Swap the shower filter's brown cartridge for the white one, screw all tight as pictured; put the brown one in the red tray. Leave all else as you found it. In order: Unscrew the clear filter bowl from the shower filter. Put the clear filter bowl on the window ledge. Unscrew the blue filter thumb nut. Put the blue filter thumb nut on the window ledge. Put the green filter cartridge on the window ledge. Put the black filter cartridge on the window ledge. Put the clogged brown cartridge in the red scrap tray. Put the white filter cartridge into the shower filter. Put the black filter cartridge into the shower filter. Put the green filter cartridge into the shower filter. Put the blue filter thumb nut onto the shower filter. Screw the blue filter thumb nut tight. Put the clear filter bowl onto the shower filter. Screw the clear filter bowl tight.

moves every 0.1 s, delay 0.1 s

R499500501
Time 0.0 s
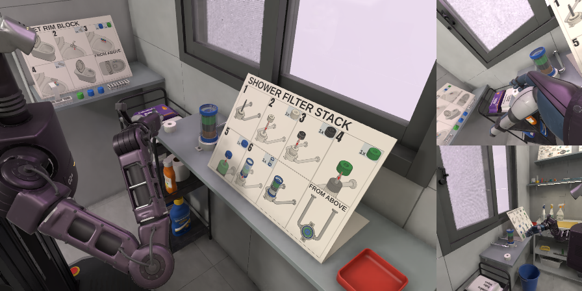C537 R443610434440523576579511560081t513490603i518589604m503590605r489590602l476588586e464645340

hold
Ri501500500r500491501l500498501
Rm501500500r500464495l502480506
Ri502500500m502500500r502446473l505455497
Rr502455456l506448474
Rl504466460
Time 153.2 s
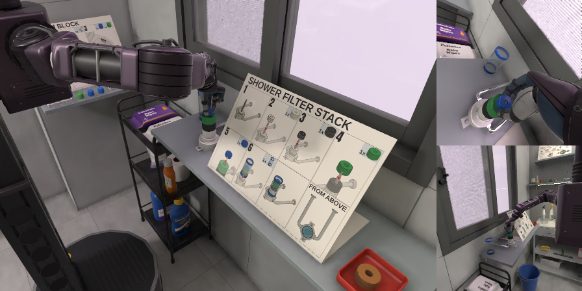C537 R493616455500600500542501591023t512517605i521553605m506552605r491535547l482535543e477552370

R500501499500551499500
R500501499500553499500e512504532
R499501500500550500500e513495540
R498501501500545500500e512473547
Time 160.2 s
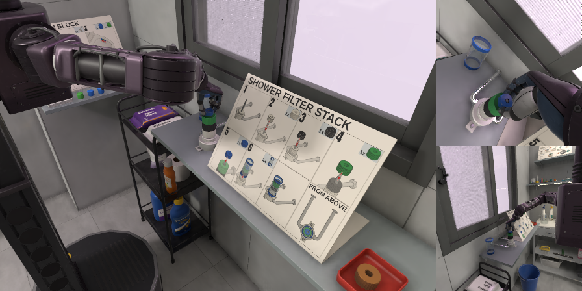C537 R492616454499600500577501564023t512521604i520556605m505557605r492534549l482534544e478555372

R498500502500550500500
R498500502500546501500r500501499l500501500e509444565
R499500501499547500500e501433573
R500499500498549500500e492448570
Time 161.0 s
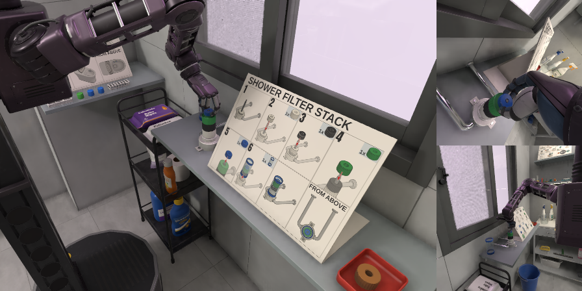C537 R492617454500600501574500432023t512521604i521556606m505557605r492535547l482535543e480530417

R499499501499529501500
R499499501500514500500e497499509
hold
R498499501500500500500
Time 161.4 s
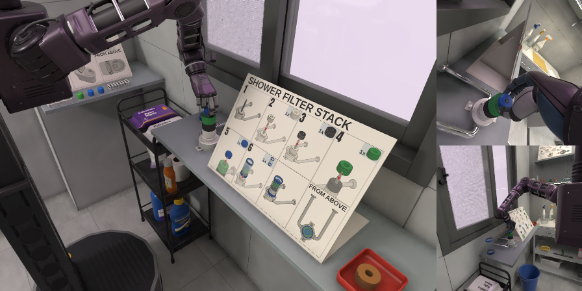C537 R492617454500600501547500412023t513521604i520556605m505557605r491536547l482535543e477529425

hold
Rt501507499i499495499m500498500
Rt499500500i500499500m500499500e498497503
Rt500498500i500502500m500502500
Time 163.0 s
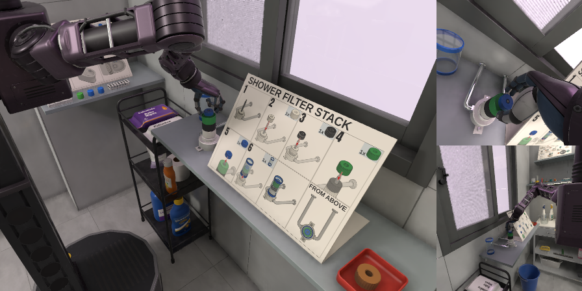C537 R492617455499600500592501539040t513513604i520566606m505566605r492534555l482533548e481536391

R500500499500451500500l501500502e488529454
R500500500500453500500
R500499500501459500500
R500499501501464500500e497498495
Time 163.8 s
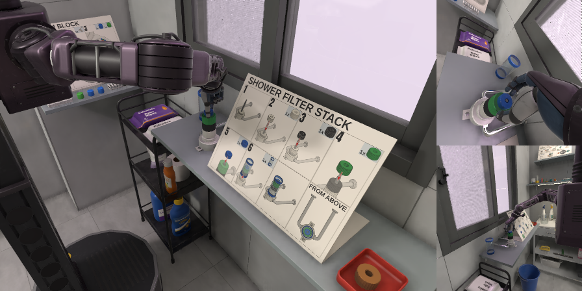C537 R492616454500600500497500600040t513513604i520566606m505566605r492534556l482533550e477549371

R498500501500454500500
R498499502501453500500
R499499502501459500500
R499500501500472500500
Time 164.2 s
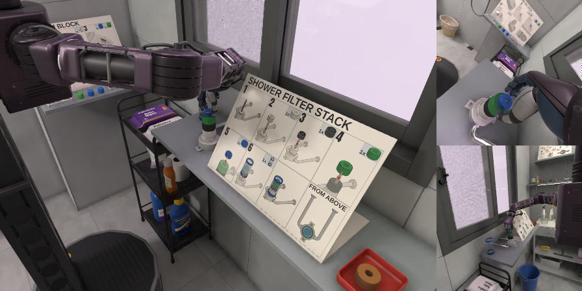C537 R492616454500600501439500579040t513513604i520566606m505566605r492534556l482533550e481555378

R498500500500487500500
hold
hold
R499499500499500500500
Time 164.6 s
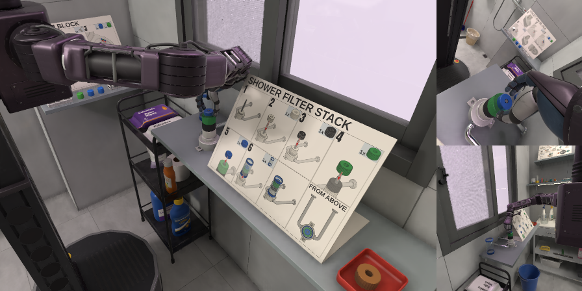C537 R492616454500600501426499567040t513513604i520566606m505566605r492534556l482533550e482557384

hold
hold
R499500500t500505500i500494500m500495500
hold
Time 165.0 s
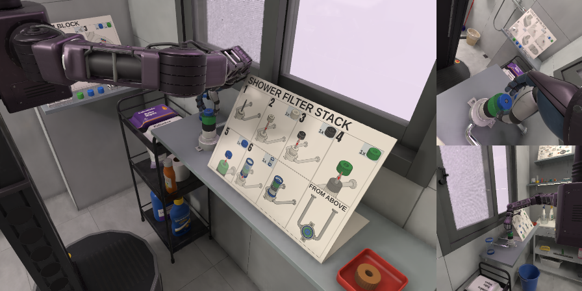C537 R492616454499600500426499567040t513513604i520566606m505566605r492534556l482533550e482557384

R499500500500501499500i500493500m500495500
Rt500504500i500493500m500495500
R499499500500501500500t500504500i500493500m500495500
Rt500504500i499497499m500495500
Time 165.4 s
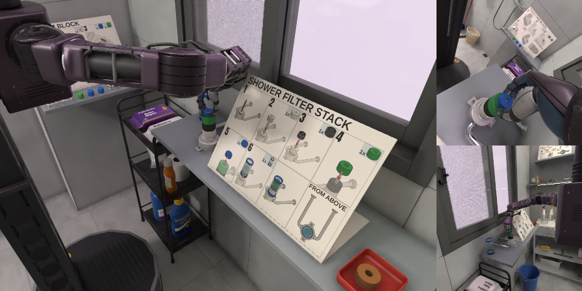C537 R492617454500600500426500568028t513518604i521558606m505559605r492534556l482533550e482557384

Rt500504500m500495500
R499500500500501500500t500503499i499494498m500498499
Rt501507498i499491498m500496498r500500498l500500498
R499500500500503500500t501509498
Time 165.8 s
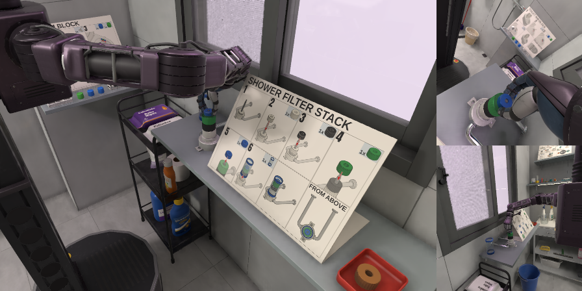C537 R492616454500600500427500569025t512519604i520557605m505557606r492534556l482533550e482557383

R499499500500514500500t501510498m500495498r500500497
R499499500500527500500t501511498i499491498l501500498
R499500500500539499500t502512497m499495498r500500498
R499500500500546499500t502513497i499490498m499494498r500500498l501500498
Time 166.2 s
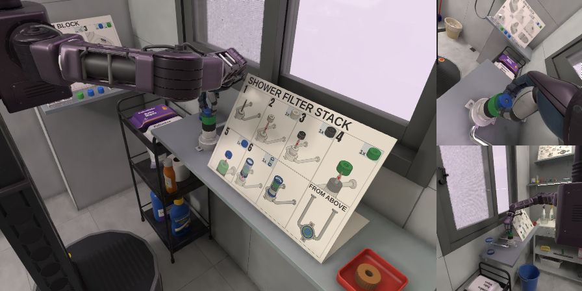C537 R492617454500600500448500585023t512520604i521556606m506556605r492534553l483533548e481557379

R499499500500546500500r500500498l500500498
R499500500500543501500r500500498l500500498e492489484
R499500500501541500500r500500498l500500498
R498500500501539500500
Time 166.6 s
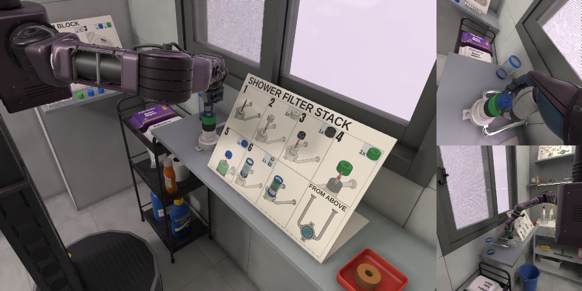C537 R492617454500600499510501600023t512521604i521556606m505556605r492534550l482533545e477553370

R498500500500539500500t503512497r500501498l500501498
R499500500500544500500
R499500500500548499500
R499500501500551499500
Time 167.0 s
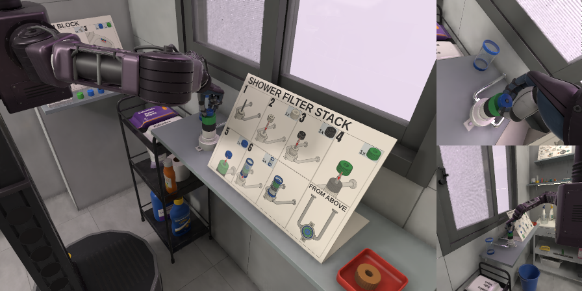C537 R492617454499600500565500576023t512521604i522556606m505556605r492534548l482534543e477554370

R498500501500551500500i497490497r499501499l500501499
R497500502500550501500
R497501502499548501500e510442568
R498500501498548500500e501430577
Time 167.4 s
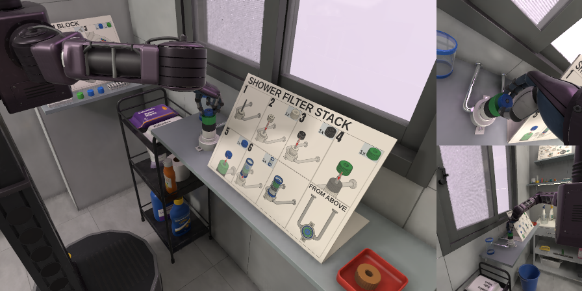C537 R492617455499600502599501515023t512521604i520556606m504556605r491535547l482535542e482554384

R499498499497551499500e492446572
R499499500498552500500e488468561
R499499500499552500500e488481549
R498499500499547500500e489489539
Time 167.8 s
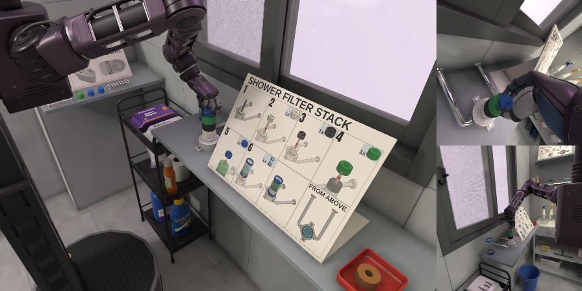C537 R492617454500600501584501445023t512521604i520556606m504556605r491535547l482535542e481532413

R498499501499540500500e491494530
R498499501499527500500
R498499501
R498499501500503500500
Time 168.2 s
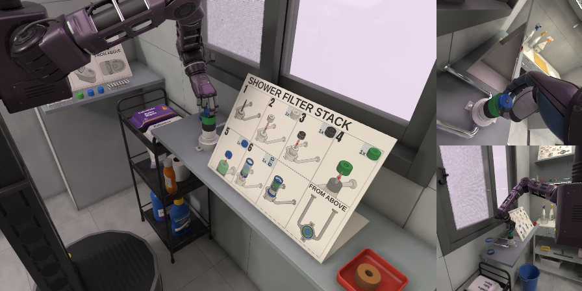C537 R492617454500600500547500412023t513520604i520556606m504556605r491535547l482535542e477529425

hold
Rr500501500
Rt501506499i499496499m500498499e498497503
R498499501500499500500t500499500i500501500m500501500r500499500e496494505
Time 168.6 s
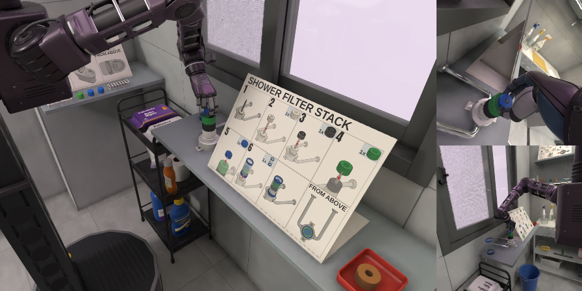C537 R492617454500600500547500412023t513520604i520556606m504556605r491536547l482535542e477529425

Rt500497500i500502500m500502500r500499500e496494504
R499499501500499500500t500495500i500504500m500504500
R499499500500491500500t500492500i500510499m500508500r500500502l500499502
R499500500500478500500t500495500i499510499m501509500r500499503l500498505
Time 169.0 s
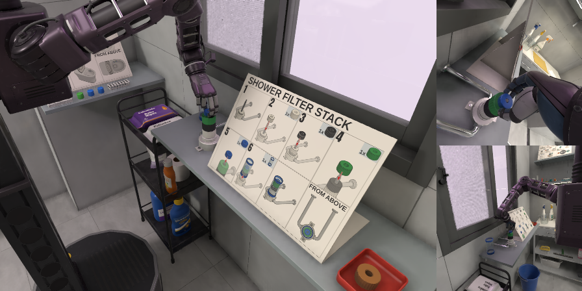C537 R492617455500600501549500413030t513517604i520560606m504560605r491535547l482535542e476527427

R499500499500465500500i500505499m501505500r500499506l500499503
R499499500500456500500l501498503e505497476
R498499500500451500500i500498500l501499503e509502464
R498499500500449499500r500500502e510507455
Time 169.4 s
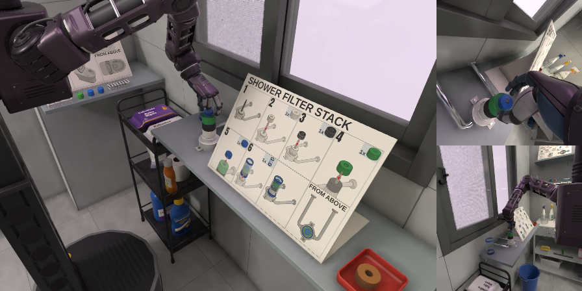C537 R492617455499600500587501451041t512513604i520567605m505566605r492534553l482533547e477525421

R498500500501449500500r500500502e511518443
R498500501501449500500l500500501e510530432
R499500500501449500500l500500501e504538427
R499500499500449499500e496540430
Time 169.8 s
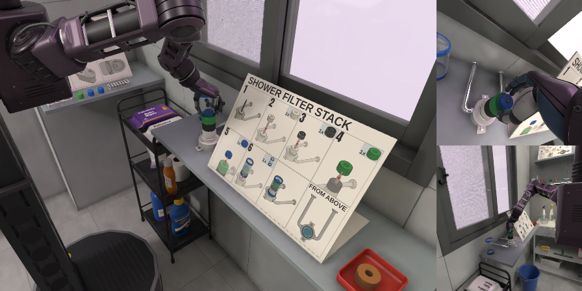C537 R492617455499600500597501522041t512513604i520566605m505566605r492534555l482532549e481532398

R500499499500450499500e490536439
R500499500501452500500e488529453
R500500500501455500500e490517470
R500500500501461500500
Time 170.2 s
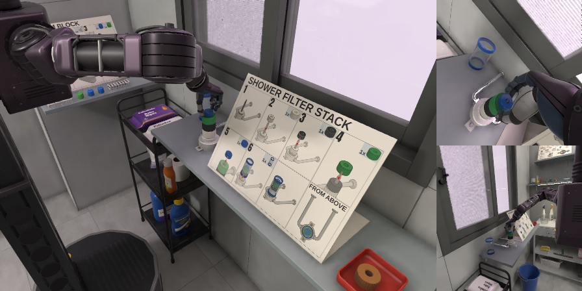C537 R492617454500600499559501581041t512513604i520566605m505566605r492534555l482532550e479546375

R500500500501466501500
R500499501500467500500e500501500
R501499501500467499500e501512499
R500500500500466500500e503521502
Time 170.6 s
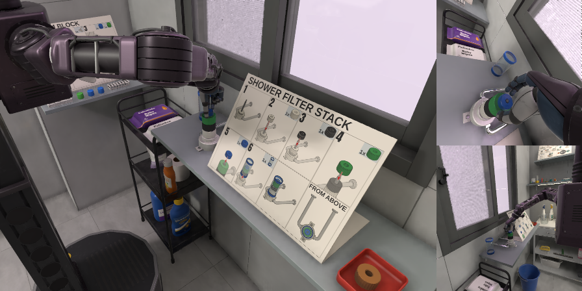C537 R492617454500600499512501599041t512513604i520566605m505566605r492534555l482532550e477547371

R499500500500462500500
R498500501500456500500
R498499502501454500500
R498499502501458501500
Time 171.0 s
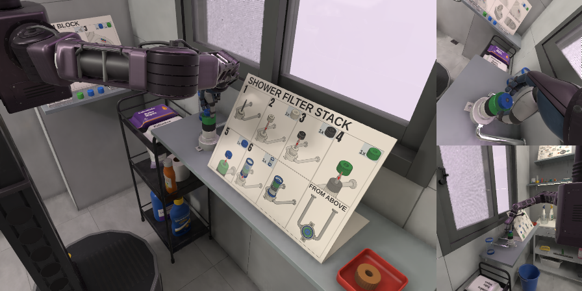C537 R492617454500600500456501590041t512513604i520566605m505566605r492534555l482532550e479553375

R499500501500468500500
R499500500500483500500
hold
hold
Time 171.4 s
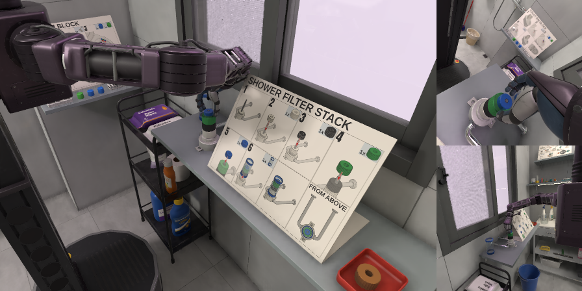C537 R492617454499600501426499567041t512513604i520566605m505566605r492534555l482532550e482556384

R499499500500500499500
Rt500505500i500495500m500495500
hold
R499500501500501500500i500495500m500495500
